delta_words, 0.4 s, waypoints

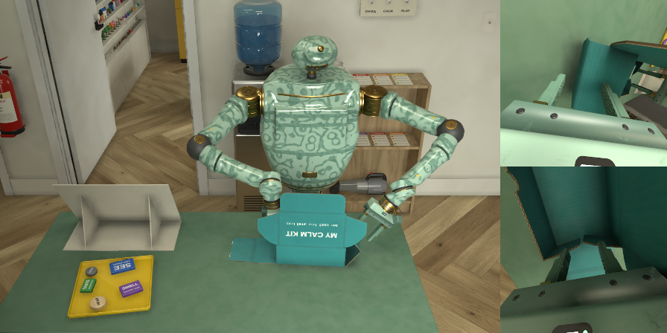R 72 1134 1519, 14 99 -1, -7 0 -100, 51. L 369 1122 1496, -61 79 -9, -79 -61 6, 65. Base. Camera 2002, -1 49 87, 100 3 0

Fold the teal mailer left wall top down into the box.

R left 1 down 5 away 1 tipaway 1 close 1 L left 30 down 3 away 3 tipnear 1 tipright 4 B500500500
